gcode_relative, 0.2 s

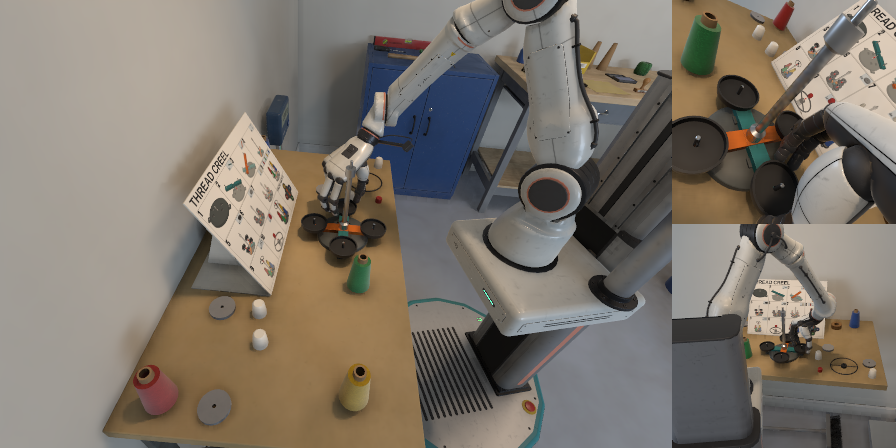R 421 -298 53, 0 -1 -100, 88 47 -1, 71, tips 21 17 177, 34 110 178, 9 110 178, -14 61 80, -31 60 72. Base. Camera 634 458 666, -18 -72 -66, -98 18 8

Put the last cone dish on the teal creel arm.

G91 G1 X0.0 Y0.0 Z0.0 A0.0 B0.0 C0.0 S74.0
M100 (thumb) -0.1 -2.2 0.1
M100 (index) 0.1 1.7 0.1
M100 (middle) 0.0 1.6 0.2
